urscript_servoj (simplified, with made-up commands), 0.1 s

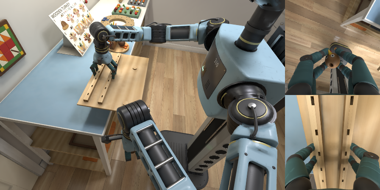R joints 71 14 -58 65 -119 104 41, 573 -98 924, 0 0 -100, -100 -1 0, 78, tips 19 -47 131, 19 47 131, -19 47 131, -19 -47 131. L joints 65 77 -66 131 -94 93 -17, 362 271 923, -1 -1 -100, 34 -94 1, 11, tips 19 14 131, 19 -14 131, -19 -15 131, -19 13 131. Torso joints 670. Base. Camera 338 483 1468, 3 -66 -75, -99 -14 8
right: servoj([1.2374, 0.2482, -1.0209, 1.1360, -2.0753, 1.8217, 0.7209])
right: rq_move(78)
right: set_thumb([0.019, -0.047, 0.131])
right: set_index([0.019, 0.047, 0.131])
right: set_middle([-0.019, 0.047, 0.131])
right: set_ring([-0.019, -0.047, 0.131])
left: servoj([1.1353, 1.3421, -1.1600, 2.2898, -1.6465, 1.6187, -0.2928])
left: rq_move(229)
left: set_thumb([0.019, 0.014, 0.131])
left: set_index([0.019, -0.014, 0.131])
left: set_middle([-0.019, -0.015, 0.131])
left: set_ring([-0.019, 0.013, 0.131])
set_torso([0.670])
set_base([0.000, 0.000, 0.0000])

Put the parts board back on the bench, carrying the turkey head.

right: servoj([1.2426, 0.2438, -1.0189, 1.1268, -2.0696, 1.8311, 0.7180])
right: rq_move(111)
right: set_thumb([0.019, -0.010, 0.124])
right: set_index([0.019, -0.005, 0.117])
right: set_middle([-0.018, -0.005, 0.117])
right: set_ring([-0.018, 0.004, 0.117])
left: servoj([1.1350, 1.3441, -1.1598, 2.2922, -1.6463, 1.6179, -0.2921])
set_base([0.009, 0.000, 0.0004])
